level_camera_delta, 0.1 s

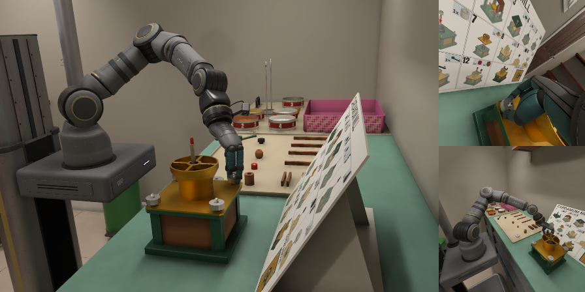R 15 289 734, 2 100 -7, 25 -7 -97, 9, tips 7 24 103, 14 54 105, 6 38 53. Base. Camera 1203, -2 29 96, 100 6 0

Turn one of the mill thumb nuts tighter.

R500500500500498500491t518538478i507462477m500500500 B500500500
